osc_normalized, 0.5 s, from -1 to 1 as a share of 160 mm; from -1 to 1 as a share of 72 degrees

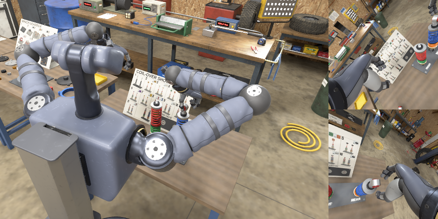R 461 -198 1078, 0 0 -100, 80 -60 0, 46, tips 15 17 124, 23 77 125, 6 77 125, -10 40 66, -22 39 59. L 499 174 1163, 0 0 -100, -86 50 0, 40, tips 15 -20 124, 24 -75 125, 6 -75 125, -10 -40 65, -21 -39 59. Base. Camera -372 -400 1687, 75 29 -60, 39 -92 5

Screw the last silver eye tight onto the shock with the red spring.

[0.256, -0.568, 0.093, 0.001, 0.005, 0.038, 0.04, 0.000, 0.000, 0.000, 0.000, 0.000, 0.000, 0.000, 0.000, 0.000, 0.000, 0.000, 0.000, 0.000, 0.000, 0.000, -0.037, 0.321, -0.576, 0.004, 0.001, -0.046, 0.13, 0.000, 0.051, 0.012, 0.000, -0.023, 0.009, 0.000, -0.016, 0.006, 0.000, 0.000, 0.016, 0.000, 0.000, 0.013, 0.000, 0.000, 0.000]
